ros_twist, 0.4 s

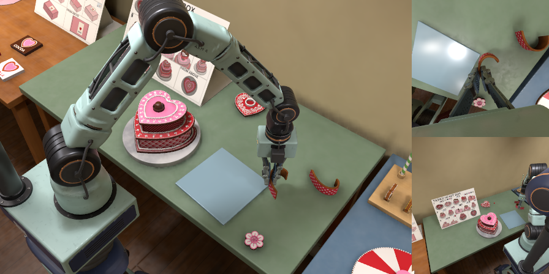R 426 -279 81, 1 0 -100, 62 -78 0, 7. Base. Camera -253 -627 1074, 51 44 -74, 65 -76 -1

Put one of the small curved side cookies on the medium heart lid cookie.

twist: {linear: {x: 0.012, y: 0.198, z: 0.131}, angular: {x: -0.01, y: 0.01, z: -0.10}}
gripper: {position: 0.008}
cmd_vel: {linear: {x: 0.000, y: 0.000}, angular: {z: 0.000}}
